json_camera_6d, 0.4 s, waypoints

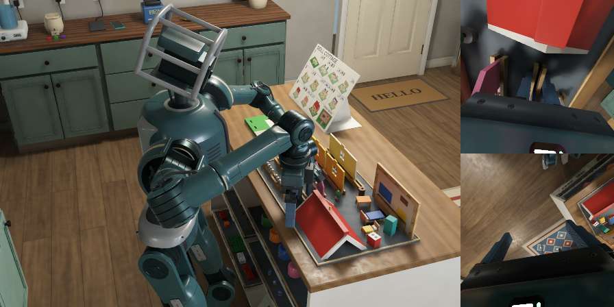R 143 121 1206, 2 84 54, 16 -54 83, 110. L 276 160 1946, 3 84 54, -95 19 -23, 22. Base. Camera 1213, -2 -84 -54
{"right": {"position": [0.143, 0.121, 1.206], "rotation": [-0.986, -0.068, 0.149, 0.162, -0.536, 0.829], "gripper": 0.110}, "left": {"position": [0.276, 0.160, 1.946], "rotation": [0.296, 0.513, -0.806, -0.955, 0.185, -0.232], "gripper": 0.022}, "base": [0.000, 0.000, 0.000]}

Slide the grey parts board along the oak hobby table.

{"right": {"position": [0.143, 0.121, 1.205], "rotation": [-0.986, -0.068, 0.150, 0.163, -0.536, 0.829], "gripper": 0.110}, "left": {"position": [0.266, 0.162, 1.944], "rotation": [0.289, 0.514, -0.808, -0.957, 0.173, -0.232], "gripper": 0.000}, "base": [0.000, 0.000, 0.000]}
